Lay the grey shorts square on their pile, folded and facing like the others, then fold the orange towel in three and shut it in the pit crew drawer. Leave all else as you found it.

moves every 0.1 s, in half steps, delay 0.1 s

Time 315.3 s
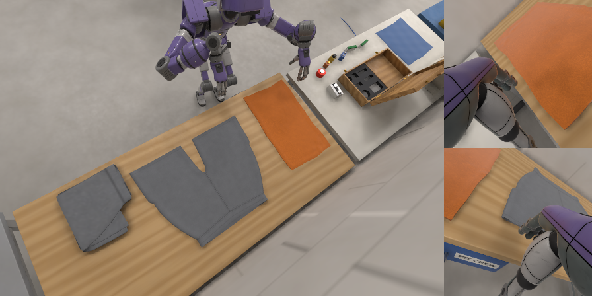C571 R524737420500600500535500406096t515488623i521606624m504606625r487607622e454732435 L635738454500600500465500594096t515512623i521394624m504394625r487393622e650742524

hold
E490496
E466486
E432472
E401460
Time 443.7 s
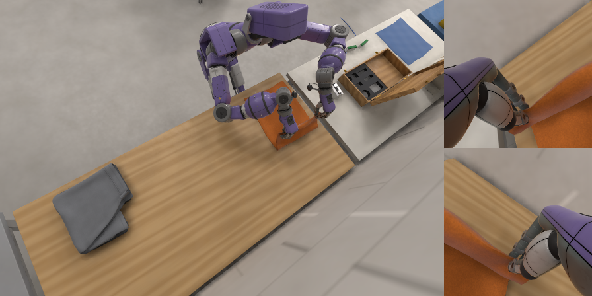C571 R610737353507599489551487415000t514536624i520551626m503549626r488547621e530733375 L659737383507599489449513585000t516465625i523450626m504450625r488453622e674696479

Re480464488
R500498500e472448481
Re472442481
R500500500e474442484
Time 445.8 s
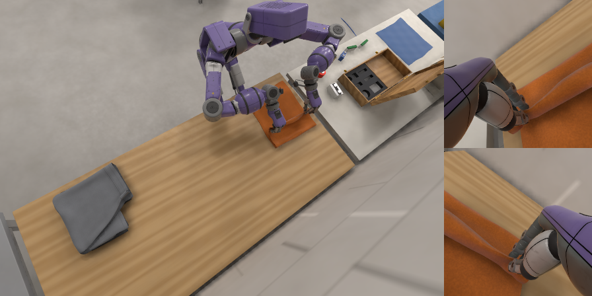C571 R602752368510598483550480416000t514536624i520551626m503549626r488547621e513720371 L651752397510598483450520584000t516464625i523450626m505450625r488453622e677704489

R490522517 L489522519e500504507
R491520515498500499500 L491518515
R494512510 L495510509
hold
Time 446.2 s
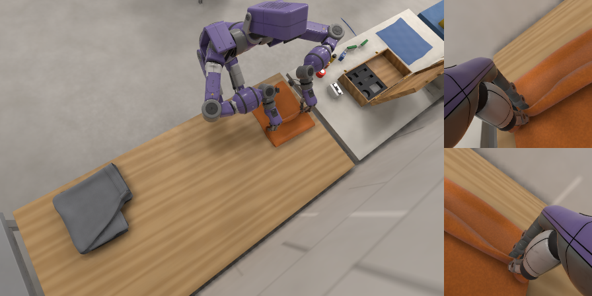C571 R600756371511598482550479416000t514536624i520551626m503549626r488547621e512723372 L649756401511598482450521584000t516464625i523450626m505450625r488453622e677706491

hold
hold
R500502500502500501500t503520493i500488496m502495497r500501500 L500502500502500501500t501479492i497512495m500504497r500499500
R499504502503500502500t502509497i501499499m501503499r499508501 L499504502503500502500t500490496i498500499m499496499r499492500
R498506503509500505500t501497500i500512501m501513500r500514500 L498506503507500504500t500503499i498490500m499489500r500485500
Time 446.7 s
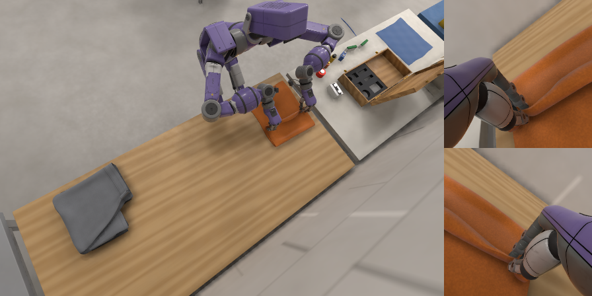C571 R600757372511598482550479416000t515536624i521551626m503549626r488547621e512723372 L649756401510598483449520584000t516464625i523450626m505450625r488452622e677706490

R496506507512500507500t500492500i499514501m501511499r500518501 L496506507510500506500t500508499i499486500m500486500r500484500
R493506512514500508500t500490500i499516500m501514500r500511500 L493506512514500508500t500510500i499484500m500487500
R489504519514500508500t499493500i500507499m500507500r500506500 L489504519515500509500i500492499m500493500r500495500
R485502524515500509500t500498500i500501499 L485502524515500509500t500502500i500498499m500498500r500498500
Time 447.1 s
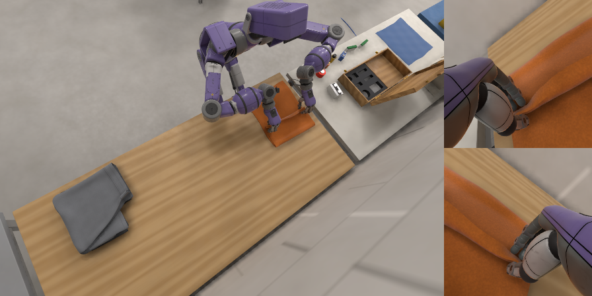C571 R598758374505600492551490415022t515529624i521567626m504564625r487565622e513723371 L647758403505599491449510585022t515471624i521434626m504435625r487435622e677705490

R484500526515500509500 L486500527515500509500i500502500
R485498528515500509500t500501500 L485500528515500509500
R483498527514500508500e501490498 L483498527515502507500t500496500r500503500
R484496526510500506500 L484494526511500505500t500492499i500502499m500501500
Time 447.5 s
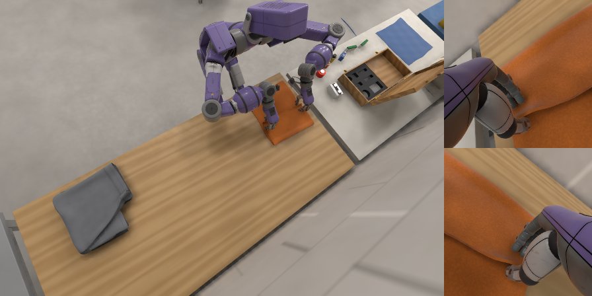C571 R595758379499600501551501414023t515528624i521566626m504566625r487566622e513722371 L644758409499600501448499586023t515472624i521434626m504434625r487434622e677704491

R484490523509500505500 L484490523509500505500t501489498i500504498m500502499r500503500
R489478519 L489480519t500493499r500503500
R492468514 L492468514t499506502i500499501m500500501r500497500
R497458505497500501500 L497456505498500499500t499509502m500499501e498474503
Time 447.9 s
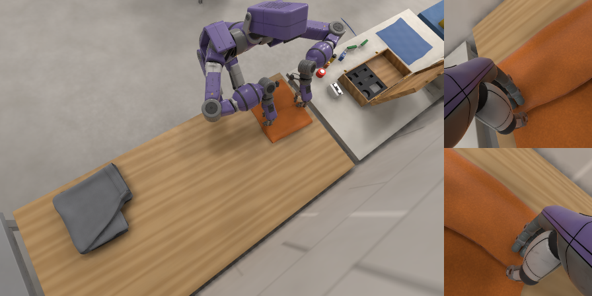C571 R592756384496600507551508415022t515528624i521566626m504566625r487566622e513720371 L641756414496600507449492586011t516463622i521437624m504436624r487438622e677702492

R502452497494500499500 L501452498495500497500
R502468497495500497500 L502470497i500499500
R501490498 L501492498
hold
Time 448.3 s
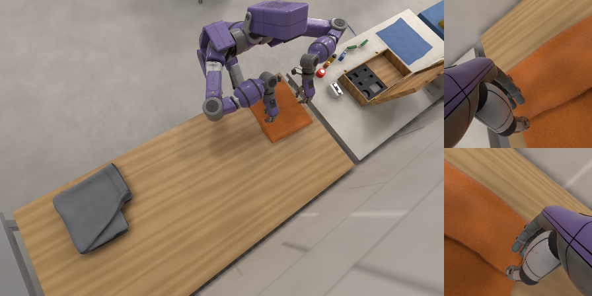C571 R591747385497600504551505414022t515528624i521566626m504566625r487566622e514716370 L641747414497600505449495586021t515471624i521435625m504435625r487434622e677698493

hold
L500498500
R500490500e505512503 L498488499498500499500e501518498
R500472500e512518512 L498472499e500528496
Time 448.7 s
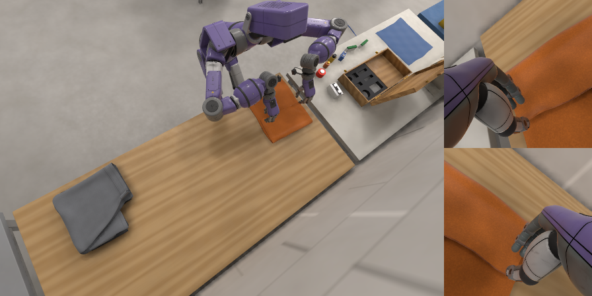C571 R592747385497600504551505414022t515528624i521566626m504566625r487566622e514716370 L641747414497600505449494586022t515471624i521435625m504435625r487434622e677698493

R500456500e514512516 L500458500e496522495
R500448500e517504518 L502448501e494512494
R500450500e518500516 L502448501e492508490
R500456500e514494516 L501456498e492502490
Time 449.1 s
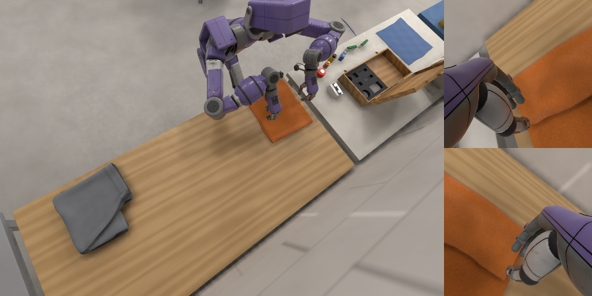C571 R592737385497600504551505414022t515528624i521566626m504566625r487566622e518718374 L641737414497600504449495586022t515471624i521435625m504435625r487434622e676702491

R500458500e511490516 L499460497e489500491
R500466500e505482515 L500468500e488504493
R500480500e497480510 L500480500e487516494
R500496500 L500496500e490522494
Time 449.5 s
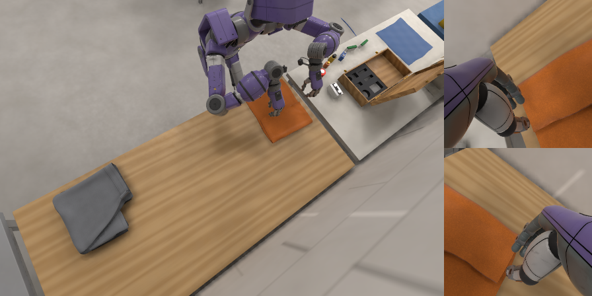C571 R592728384497600504551505414022t515528624i521566626m504566625r487566622e519715377 L641728414497600504449495586022t515471624i521435625m504435625r487434622e673704490

Le494516494
hold
hold
hold
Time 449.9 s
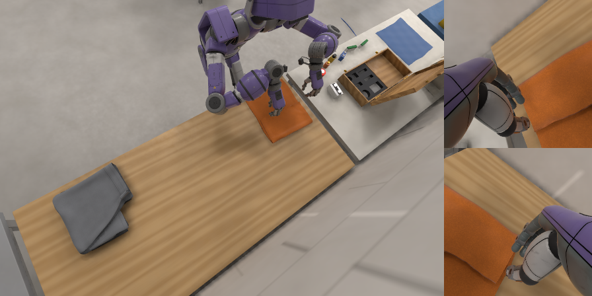C571 R592729385497600504551505414022t515528624i521566626m504566625r487566622e519715377 L641729414497600504449495586022t515471624i521435625m504435625r487434622e673706489

B497500500
B485501500
B469501500
L497496510500500500500 B456502499
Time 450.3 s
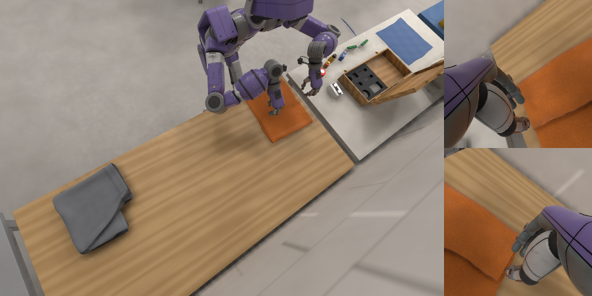C571 R590729387497600505551506414022t515528624i521566626m504566625r487566622e518715379 L639729416497600505449495586022t515471624i521435625m504435625r487434622e671706491

L495494509 B449502499
L499498502 B450502499
B460501499
B474501500
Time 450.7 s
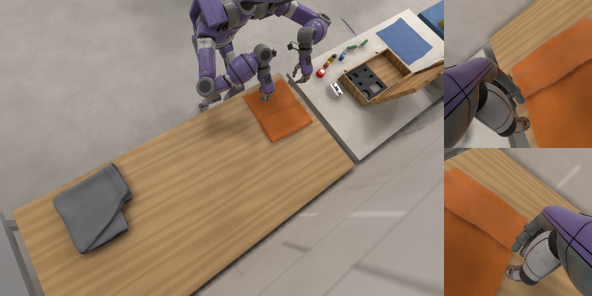C571 R578728408497600504551505414022t515528624i521566626m504566625r487566622e506715400 L627728437497600504449495586022t515471624i521435625m504435625r487434622e660706512

hold
hold
hold
hold
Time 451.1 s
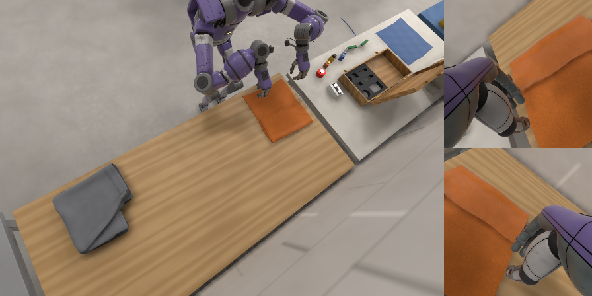C571 R577729410497600504551505414022t515528624i521566626m504566625r487566622e504715403 L626729439497600504449495586022t515471624i521435625m504435625r487434622e658706515

hold
hold
hold
R497516505t500499500i500501500m500501500r500501500e489496498 L497516505t500501500i500499500m500499500r500499500
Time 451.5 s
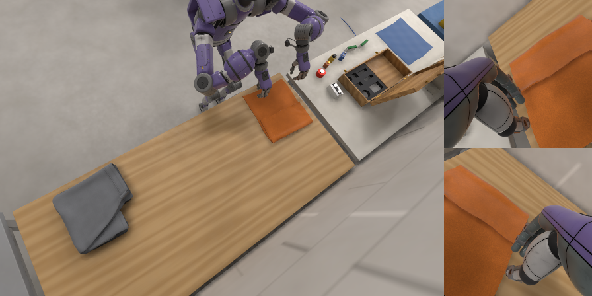C571 R577729410497600504551505414022t515528624i521566626m504566625r487566622e505715402 L626729439497600504449495586022t515471624i521435625m504435625r487434622e658706514

R493532512498500499500t500493500i500507500m500507500r500507500e478494498 L493532512498500499500t500507500i500494500m500494500r500494500
R490542517e473496498 L490544517i500493500m500493500r500493500
R490548520498500499500m500505500e475496499 L489548519497500498500
R489554522497500498500e473494498 L488554521i500498500
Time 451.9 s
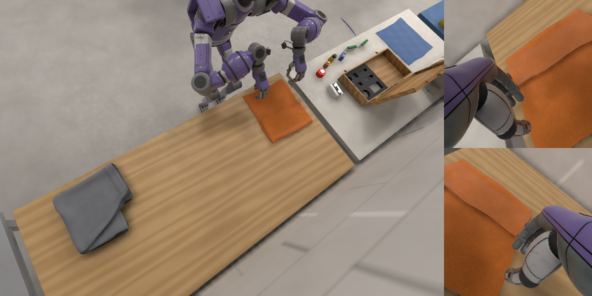C571 R575737413498600503551504414035t515522624i521572626m504572625r487573622e500714402 L624737442498600503449496586035t515478624i521428625m504428625r487428622e658709519

R488556523e476502502 L488556521497498498500
R488554523499502497500e481516507 L488554521
R489552522498502499500 L488552521497500498500
R490546517498500499500 L491546518
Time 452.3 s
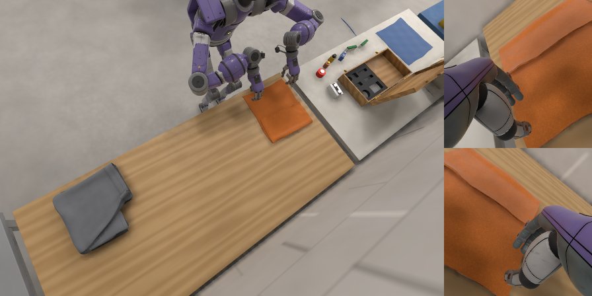C571 R573747417499600501550501414036t515521624i521572626m504573625r487573622e496715402 L622747446499600501448499585036t515478624i521428625m504428625r487427622e657713523

R491538515498500499500 L492538516
R495522509 L495522509
hold
hold
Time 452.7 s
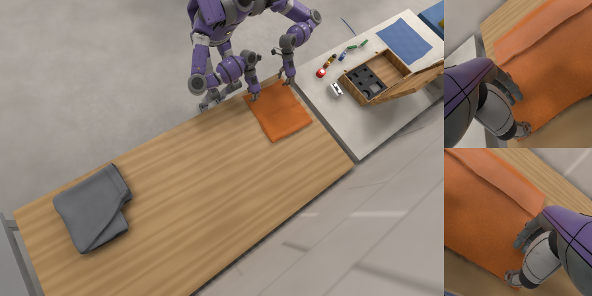C571 R572754420500600500550500414036t515521624i521572626m504573625r487573622e494719405 L621754448500600500448500586036t515478624i521428625m504428625r487427622e656716528

R500500500
hold
hold
L501500498
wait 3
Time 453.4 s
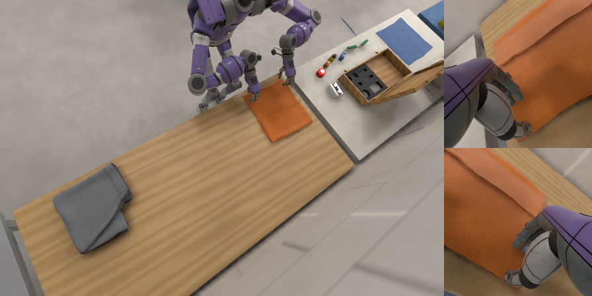C571 R572754420500600500550500414036t515521624i521572626m504573625r487573622e494719405 L621754448500600501448500586036t515478624i521428625m504428625r487427622e656716527

R500506500498500499500 L500506500498500499500
R499512502 L500512500498498499500
R499516502497502498500 L499516502498498499500
R499516502 L499516502
R501518503497500498500 L501518503498498499500
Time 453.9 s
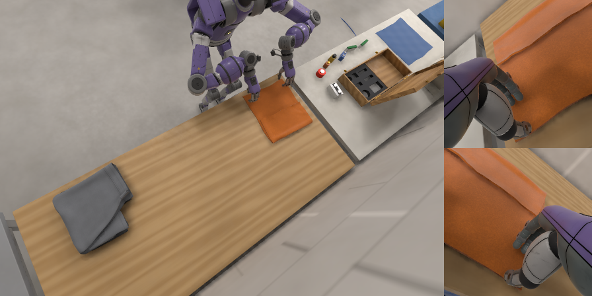C571 R572756420501600499550499413036t515521624i521572626m504573625r487573622e494721405 L621756448501600500448501585036t515478624i521428625m504428625r487427622e656717528

R499518502497500498500 L502518501497498498500
R499516502497502498500 L502518501
R499514502 L500514500
R501510503498500499500 L499508502
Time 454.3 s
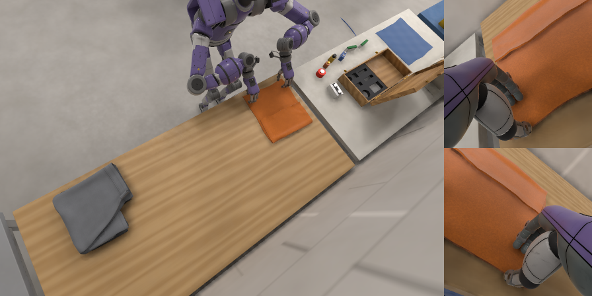C571 R572760420502600496549496413036t515521624i521572626m504573625r487573622e493723406 L621760448502600498447503585035t515478624i521428625m504428625r487427622e655718529

R500506500 L499508502500500500500t501501500
R500506500
hold
Rt500502500i500496499m500497500r500496500 Lt501498500i500503500m500502500r500503500
Rt500504500i500494500m500495500r500494500 Lt501496500i500505500m500505500r500506500
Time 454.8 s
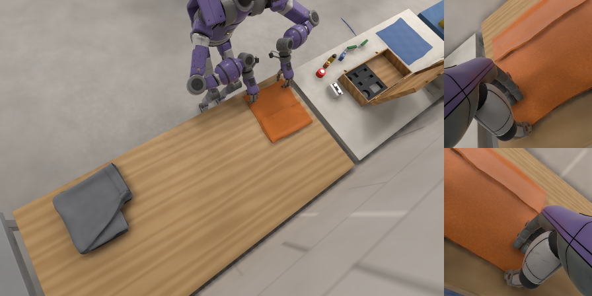C571 R572760420503600495549494413036t515522624i521573626m504573625r487573622e493723407 L621760448502600497447503585035t514478624i521428625m504427625r487427622e655719530

hold
Ri500496500m500495500r500494500 Li500505500m500505500r500506500
Rt500504500i500494500m500495500r500494500 Lt501496500i500505500m500505500r500506500
Rr500494500 Li500505500m500505500r500506500
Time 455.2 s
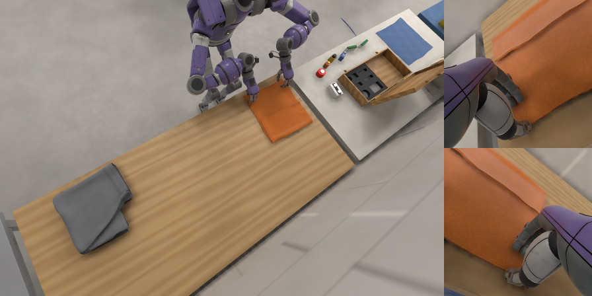C571 R572760420503600495549494413028t515524624i521568626m504568625r487567622e493723407 L621760449502600497447503585029t515476624i521432625m504432625r487433622e655719530

Rt500504500i500495500m500495500r500494500 Li500506500m500505500r500506500
Rt500504500i500494499m500495500r500494500 Lt500496500i500506500m500505500r500506500
Rt500505500i500493499r500494500 Lt500496500i500506500m500505500r500506500
Rt500505500i500494500m500495500r500494500 Lt500495500i500507499m500505500r500506500
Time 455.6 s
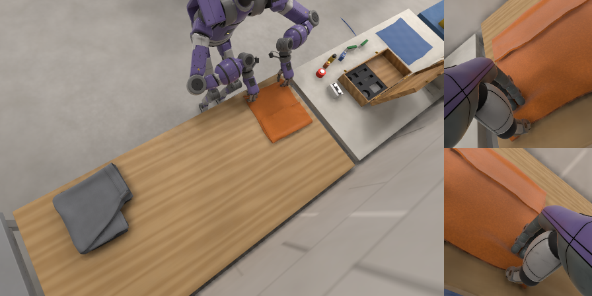C571 R572760420503600495549494413019t515527624i521561625m504561625r487558622e493723407 L621760448502600497447504585020t515473624i521438626m504438625r487442622e655719530

Rt500506500i500495500m500496500r500494499 Lt500495500i500507499m500505500r500506500
Rt500506500i500494500m500496501r500494499 Lt500494500i500507500m500505500r500506500
Rt500507499i500493499m500495500r500494500 Lt501494500i500505500m500505500r500506499
Rt500507499i500493499m500495500r500495500 Lt501493500i500504500m500505500r500505499
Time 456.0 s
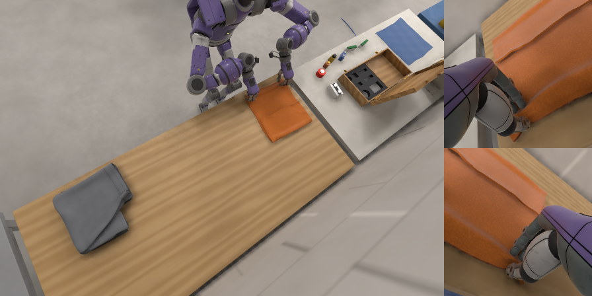C571 R572760420503600495549494413009t515532625i521556626m504556625r487551622e493723407 L621760448502600497447504585011t514470625i521445626m504444625r487449622e655719530

Rt500507500i500493499m500495500 Lt501492500i500500499m500505500
Ri500496500m500495500 Lt500494499i500498500m500505500
Rt500501499i500499499m500495499 Lt500497499m500505500
Rt500507498i500496499m500498499 Lt501492498i500503500m500501499
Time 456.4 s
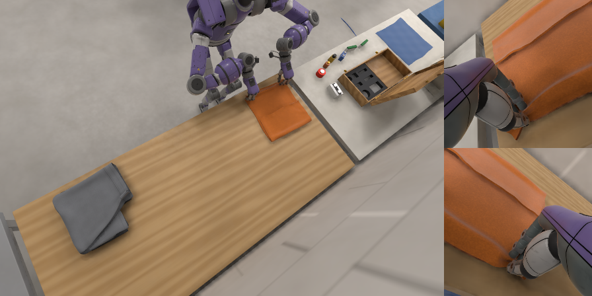C571 R572760420503600495549494413004t515534626i521553626m504553626r487547622e493723407 L621760448502600497447503585004t515467626i521446625m504449626r487453621e655719530

Rt500512497i500493498m500497498 Lt501487497i500506499m500502499
Rt501517496i500492497m500496498 Lt502483495i499507498m500502498
Rt501518495i499491497
Li499506498m501504498
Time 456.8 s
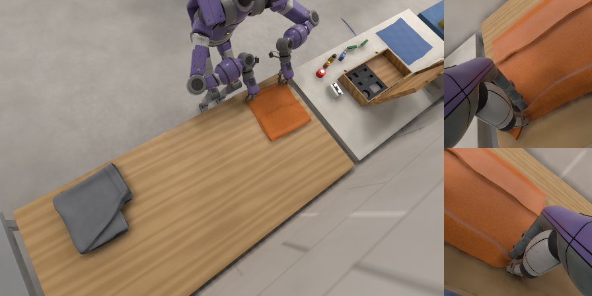C571 R572760420503600495549494413002t515535626i522551626m503552626r487547622e493723407 L620760448502600497447503585002t515466625i521448625m503449625r487453621e655719530

hold
R500504500t501520493i499488496m501494498 L503504499500500500500t502481494i500508497m501505498
R502492497503498502500t502525491i499486494m501493497 L504492498500504500500t503476491i499511495m500507497
R502478492t502525490e503480490 L506478494498506499500
R503468490502498501500t502526490i498487494m501493496 L505468491498504499500
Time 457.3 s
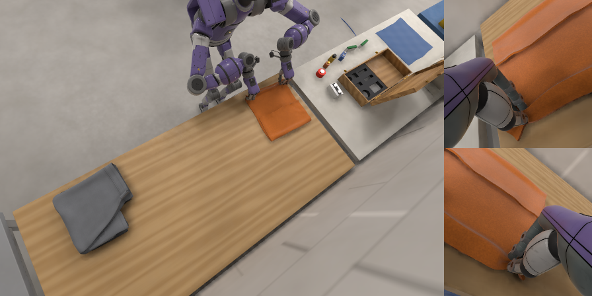C571 R572758419502600497550496413000t515535626i522549625m504550625r487547622e493722406 L621757448502600497449504586000t515464625i520449625m503449626r487453621e655717530

R506464490 L505464489t503477491
R508462486i498486494 L507462485
R509460482 L510460483502500501500
R511460478502500501500 L512460479e507480476
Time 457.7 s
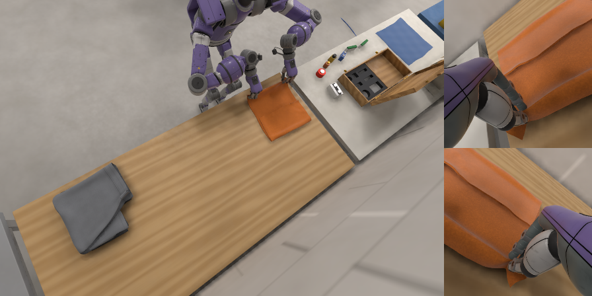C571 R574750417502600497550496414000t515537625i522551626m504550625r487547622e495718404 L622750445502600496450504586000t514464625i520448625m503449625r487453621e656715528

R515458476 L515460476502500501500
R518456471502500501500 L518458471503500502500
R521456466503500502500 L521456466503500502500
R524458461505500503500e516468489 L522456460503500502500
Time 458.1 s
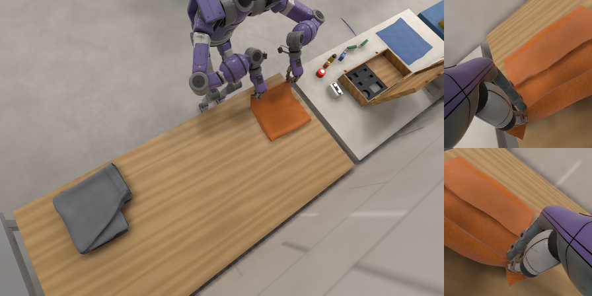C571 R577740410501600499550499414000t515537625i524550625m504550625r487547622e498712401 L627740439500600499449501586000t514464625i520448625m503449625r487453621e658711520

R524466456505500503500e515470490 L523464458505500503500
R526474453503500502500e513478494 L526474453505500503500
R527484451503500502500e516484496 L528484449503500502500
R530490446505500503500 L531490444503500502500
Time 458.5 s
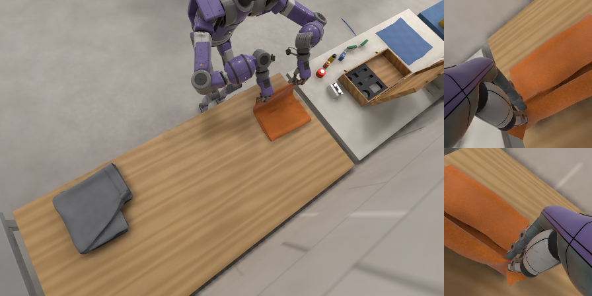C571 R582734402499600502550502414000t515537625i524549625m504550625r487547622e501708400 L631734430498600502449497586000t514464625i520448625m503449625r487453621e657709514

R532494443505500503500 L532494443506500501500
R534494441506500501500 L532494443506500501500
R531498444506500501500 L531500444505500503500
R529504448503500502500 L529506448505500503500
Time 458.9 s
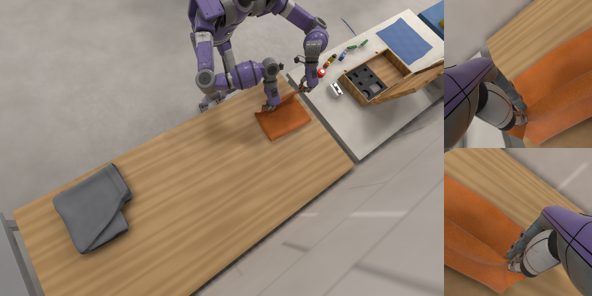C571 R590733388496600508550509414000t515537625i524549625m504550625r487547622e507705399 L639733417496600507450492586000t514464625i520449625m503449625r487453621e655707501

R528514449503500502500 L528514449503500502500
R526528453503500502500 L526526453502500501500e488496469
R524538456503500502500 L524536456503500502500
R522542460502500501500 L524540461
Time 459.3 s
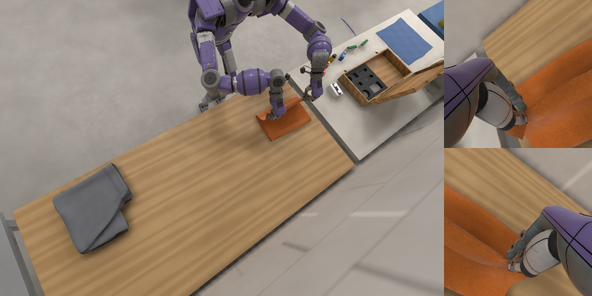C571 R595737379494599511550512414000t515537625i524549625m504550625r487547622e512705400 L644737408494599511450488586000t514464625i520449625m503449625r487453621e653707495

R520540463502500501500 L522540464502500501500
R519538465502500501500 L521538466502500501500
R520534467502500501500 L518534466502500501500
R517532473502500501500e523500505 L518532471502500501500
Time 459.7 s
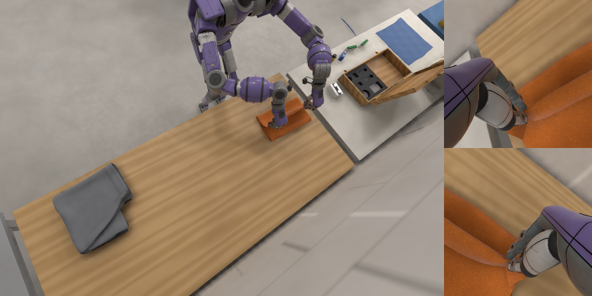C571 R600746371492599513550515415000t515537625i524549625m504550625r487547622e519707402 L649746399492599513450485586000t514464625i520449625m503449625r487453621e648709487

R516532474 L516532474
R515530476500500500500 L512530477500500500500
R511528478 L512526479502500501500
R511526481502500501500 L511526481
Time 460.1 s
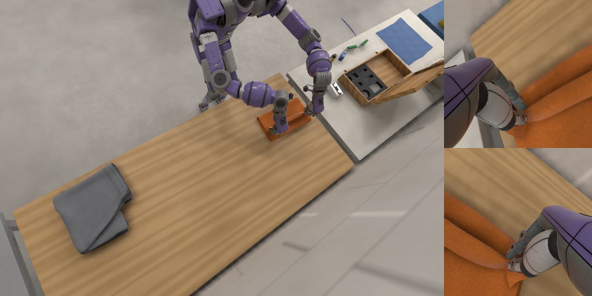C571 R603752366491599514550517415000t515537625i524549625m504550625r487547622e522707403 L652752394491599514451483585000t514464625i520449625m503449625r487453621e645710484

R508520486 L507520485
hold
L501502498
R498500499
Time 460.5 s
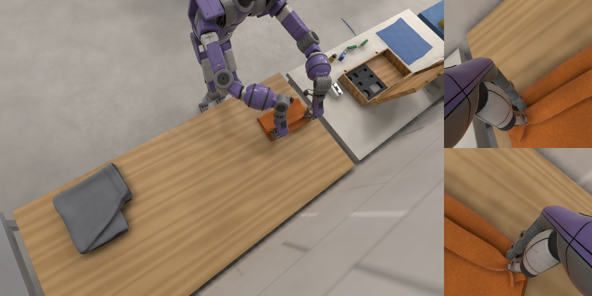C571 R604755364491598515550518415000t515537625i524549625m504550624r487547622e526708404 L653755392491599515451483585000t514464625i520449625m503449625r487453621e643710481

hold
hold
hold
R499502502497500498500t502523491i496489495m500496498r500501500 L499500502497500498500t503478492i500510496m501505497r500499501
R498502503493500496500t501511496i497498499m500504500r500508501 L498502503493500496500t502489496i501501499m501497499r500491501
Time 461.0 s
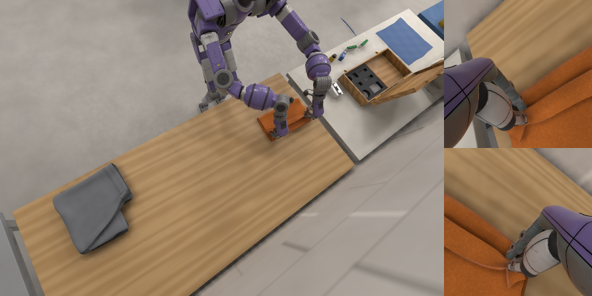C571 R604755364492599514550516415000t515537625i524549625m504550624r487547622e525708404 L653755392492599514451484585000t515464625i520449625m503449625r487453621e643711481

R499504502490500494500t500496499i497511501m500514501r500516501 L499504502490500494500t501504499i501487501m501486500r498480502
R501504498486500492500t500488499i498517501m501513500r500518500 L500504500486500492500t500512500i500483501r499480500
R505504491485500491500t501485500i499518499m500515500r501512499 L505504491485500491500t500515500i500484499m500486500r501486500
R509502485485500491500i499512499m500509500r500509499 L509504485485500491500t500510500i500492499r502494499
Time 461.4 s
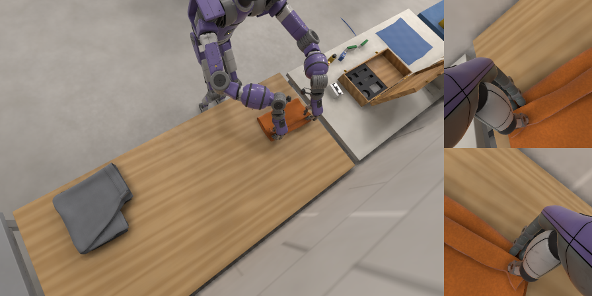C571 R605756363497600505550505414021t515528624i522565626m504564625r487565622e521711404 L654756391498600504450495586023t515472624i521433626m504435625r486433622e645714485

R512504479485500491500t500496500i499505499 L513502478486500492500
R516502474486500492500 L514500473487500494500
R517500473490500494500i500499500 L515500472489500495500
R518498471491500495500 L518500471490500494500
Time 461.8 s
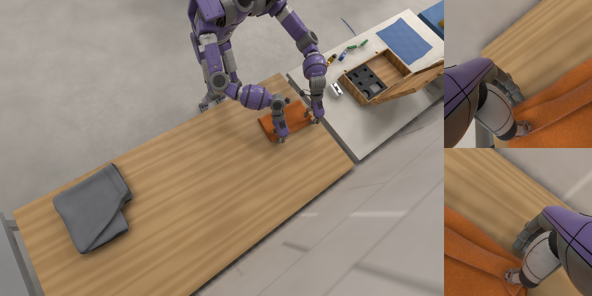C571 R608756358503600496550495414031t515523624i521570625m504569625r487570621e521712404 L656756386502600496450505586032t515477624i521430625m504430625r488430622e644715485

R516498470493500496500 L518498471t500499500
R516496470495500497500t500502500 L517496473495500497500
R516492474495500497500 L516490474495500497500t499498500
R513484482495500497500e514484499 L512484479495498497500
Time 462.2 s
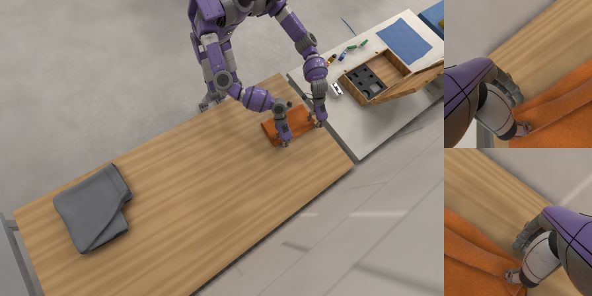C571 R611756351505599491550490414030t515524624i521569625m504569625r487570621e525711405 L660755380505599491450510586032t515477624i521430625m504430625r488430622e642714481

R507472492 L505474491
R499462502t500499500 L499462502498500499500e511480505
R491460511t500499500 L493458512
R489458514 L490460517t501500500
